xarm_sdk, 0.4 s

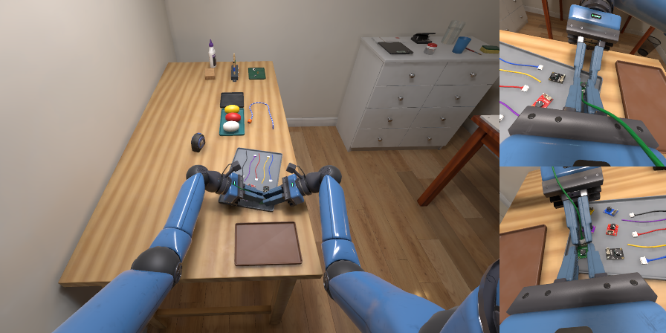R 598 -168 22, 15 84 -52, 99 -17 0, 21. L 606 -139 33, -15 -86 -48, -99 17 0, 11. Camera 110 -15 707, 69 -13 -72, -18 -98 0
right.set_servo_cartesian([597.8, -168.2, 22.4, 179.5, -59.0, 80.5])
right.set_gripper_position(189)
left.set_servo_cartesian([605.9, -138.8, 32.9, -179.6, -61.1, -100.2])
left.set_gripper_position(104)

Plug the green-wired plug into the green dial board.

right.set_servo_cartesian([598.1, -168.2, 22.0, 179.5, -58.9, 80.5])
right.set_gripper_position(324)
left.set_servo_cartesian([606.0, -138.8, 32.8, -179.5, -61.1, -100.3])
left.set_gripper_position(0)
